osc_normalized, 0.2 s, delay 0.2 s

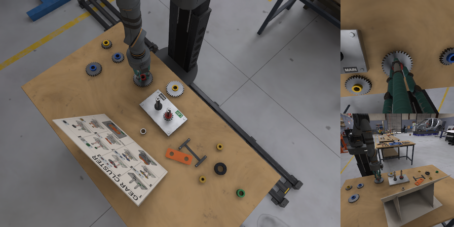R 453 208 39, 0 0 -100, 66 -75 0, 32. Base. Camera 721 664 953, -24 -22 -94, -74 68 3

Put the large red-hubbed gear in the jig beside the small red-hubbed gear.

[0.023, 0.089, 0.274, 0.000, -0.004, -0.021, 0.62, 0.000, 0.000, 0.000]
